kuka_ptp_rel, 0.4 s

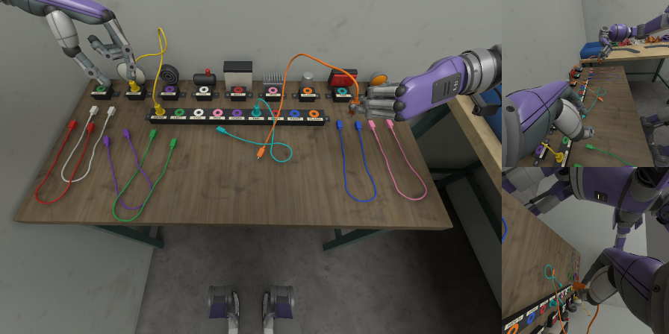R joints 52 65 -22 102 132 -76 -135, 449 -207 189, 52 63 -58, -71 69 10, 2, tips 16 34 124, 16 57 125, 7 45 62, -10 43 56. L joints 118 65 -85 92 130 -78 -31, 458 229 245, -36 -18 -92, -45 89 0, 14, tips 15 -26 124, 15 -68 126, 6 -43 74, -10 -40 66. Torso joints 421. Base. Head 0 62. Camera 155 0 483, 47 0 -88, 0 -100 0

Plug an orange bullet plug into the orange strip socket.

R: PTP_REL {A1 7.85, A2 -12.85, A3 -7.56, A4 -15.81, A5 -10.79, A6 -0.65, A7 -9.27}
R: GRIP(0.0)
L: GRIP(13.9)
